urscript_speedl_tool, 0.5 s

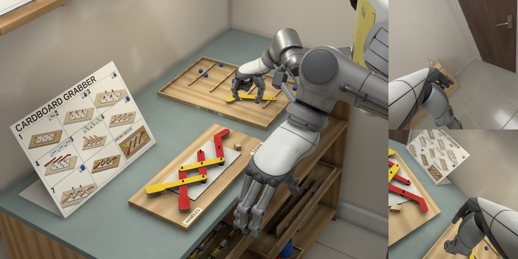R 131 1054 1645, -2 100 5, -97 -4 25, 28, tips 14 20 134, 16 81 135, 7 47 80, -11 44 71. L 95 679 742, 0 100 1, 72 -1 70, 104, tips 9 10 133, 25 -112 135, 6 -113 135, -11 -113 131. Base. Camera 1159, -2 58 82, 100 4 0

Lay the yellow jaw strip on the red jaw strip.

speedl(in_tool([-0.081, -0.016, 0.004, 0.04, -0.06, 0.69]), a=5) # right
rq_move(186) # right
set_thumb([0.000, 0.000, 0.000]) # right
set_index([0.000, 0.000, 0.000]) # right
set_middle([0.000, 0.000, 0.000]) # right
set_ring([0.000, 0.000, 0.000]) # right
speedl(in_tool([0.000, 0.000, 0.000, 0.00, 0.00, 0.00]), a=5) # left
rq_move(0) # left
set_thumb([0.000, 0.000, 0.000]) # left
set_index([0.000, 0.000, 0.000]) # left
set_middle([0.000, 0.000, 0.000]) # left
set_ring([0.000, 0.000, 0.000]) # left
set_base([0.000, 0.000, 0.000])
